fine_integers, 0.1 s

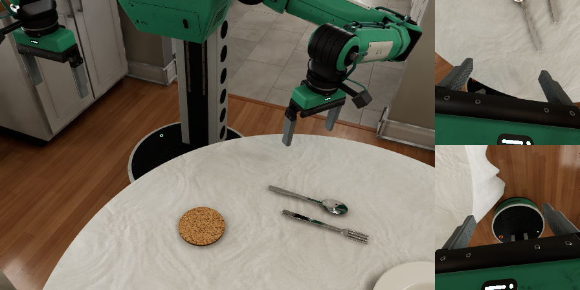R 596 11 246, 0 0 -100, 0 -100 0, 110. L 405 509 136, 0 -5 -100, 79 -61 3, 110. Camera 1088 576 673, -69 -29 -66, -39 92 0
59617,1141,24566,31393,-4,-23,11000,40525,50886,13628,27793,13554,-372,11000

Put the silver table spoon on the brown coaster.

59607,1145,24541,31405,-4,-15,11000,42051,50475,12702,26557,15800,-330,11000
